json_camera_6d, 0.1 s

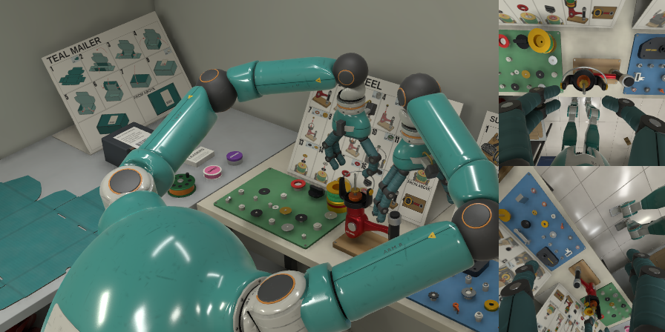R 314 73 1572, 8 85 52, -97 19 -16, 126, tips 0 -75 146, 12 74 147, -12 74 147. L 224 5 1807, 8 85 52, 71 32 -63, 59, tips 0 37 137, 12 -39 142, -12 -39 142. Base. Camera 1153, -8 -85 -52
{"right": {"position": [0.314, 0.073, 1.572], "rotation": [0.239, 0.493, -0.837, -0.968, 0.191, -0.164], "gripper": 0.126, "thumb": [0.000, -0.075, 0.146], "index": [0.012, 0.074, 0.147], "middle": [-0.012, 0.074, 0.147]}, "left": {"position": [0.224, 0.005, 1.807], "rotation": [0.703, -0.419, 0.574, 0.706, 0.317, -0.633], "gripper": 0.059, "thumb": [0.000, 0.037, 0.137], "index": [0.012, -0.039, 0.142], "middle": [-0.012, -0.039, 0.142]}, "base": [0.000, 0.000, 0.000]}

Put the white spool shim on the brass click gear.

{"right": {"position": [0.315, 0.073, 1.572], "rotation": [0.239, 0.493, -0.837, -0.968, 0.191, -0.164], "gripper": 0.126, "thumb": [0.000, -0.075, 0.146], "index": [0.012, 0.074, 0.147], "middle": [-0.012, 0.074, 0.147]}, "left": {"position": [0.199, -0.019, 1.819], "rotation": [0.702, -0.419, 0.575, 0.707, 0.317, -0.632], "gripper": 0.099, "thumb": [0.000, 0.060, 0.146], "index": [0.012, -0.058, 0.147], "middle": [-0.012, -0.058, 0.147]}, "base": [0.000, 0.000, 0.000]}
